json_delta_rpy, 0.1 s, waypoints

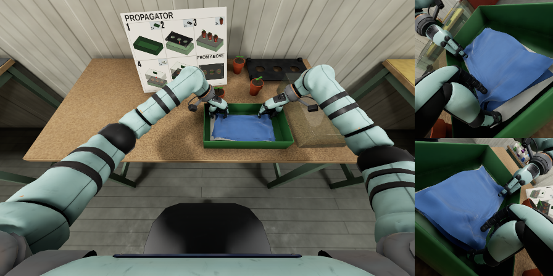R 536 -251 23, 0 0 -100, 1 100 0, 24, tips 12 14 104, 13 65 105, 6 36 62. L 537 -49 21, 0 0 -100, 1 100 0, 24, tips 12 -14 105, 12 -64 106, 6 -37 62. Base. Head 0 50. Camera 166 -1 494, 49 0 -87, 0 -100 0

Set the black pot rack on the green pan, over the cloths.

{"right": {"position": {"x": 0.2, "y": 0.1, "z": 4.1}, "thumb": {"thumb_x": 0.0, "thumb_y": -0.2, "thumb_z": -0.2}, "index": {"index_x": 0.0, "index_y": 0.3, "index_z": 0.0}, "middle": {"middle_x": 0.0, "middle_y": 0.0, "middle_z": 0.1}}, "left": {"position": {"x": 0.2, "y": 0.0, "z": 5.3}, "rotation": {"roll": -0.1, "pitch": 0.1, "yaw": 0.2}, "thumb": {"thumb_x": 0.3, "thumb_y": -0.6, "thumb_z": 0.1}, "index": {"index_x": 0.0, "index_y": -0.2, "index_z": 0.0}, "middle": {"middle_x": 0.0, "middle_y": 0.4, "middle_z": -0.3}}, "base": {"forward": 0.0, "left": -0.5, "turn_left": 0.0}}
